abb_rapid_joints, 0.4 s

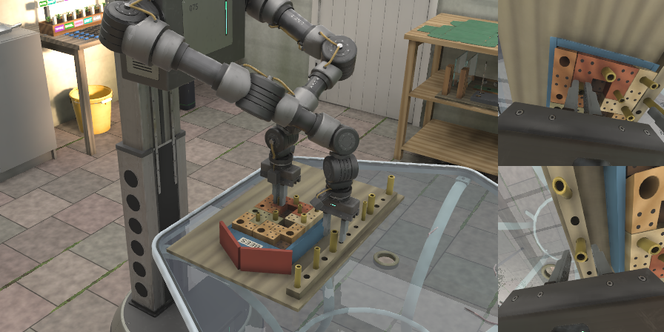R joints 68 -17 -125 25 -58 14 54, 571 -15 808, 0 0 -100, -100 2 0, 39. L joints 71 -1 -120 94 -62 -21 94, 366 24 825, 0 0 -100, 100 -2 0, 11. Torso joints 871. Base. Camera 1184 -1312 1772, -50 72 -47, 82 57 1
T_ROB_R: MoveAbsJ [67.5,-17.0,-125.1,25.2,-57.7,14.3,54.1], vmax, fine, tool0;
T_ROB_R: g_MoveTo 38.7;
T_ROB_L: MoveAbsJ [70.9,-1.4,-119.6,93.9,-62.2,-20.9,94.0], vmax, fine, tool0;
T_ROB_L: g_MoveTo 10.8;
Set_torso [870.8];
Set_base [0.0,0.0,0.0];

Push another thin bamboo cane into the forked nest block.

T_ROB_R: MoveAbsJ [67.6,-16.7,-124.5,26.1,-57.6,13.0,54.4], vmax, fine, tool0;
T_ROB_R: g_MoveTo 0.0;
T_ROB_L: MoveAbsJ [70.7,-1.3,-119.7,93.9,-62.0,-21.3,93.9], vmax, fine, tool0;
T_ROB_L: g_MoveTo 26.2;
Set_base [0.1,0.0,0.0];
